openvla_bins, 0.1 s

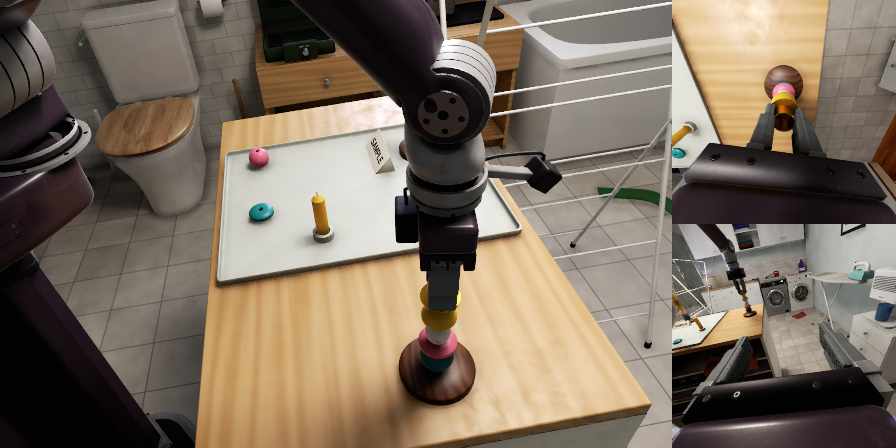R -530 281 350, 100 -3 -2, 1 64 -77, 94. L 113 67 524, 11 75 65, -9 66 -75, 27. Base. Camera 565, -10 -75 -65

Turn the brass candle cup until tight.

128 128 128 128 128 128 255 128 128 128 128 128 128 127 128 128 128
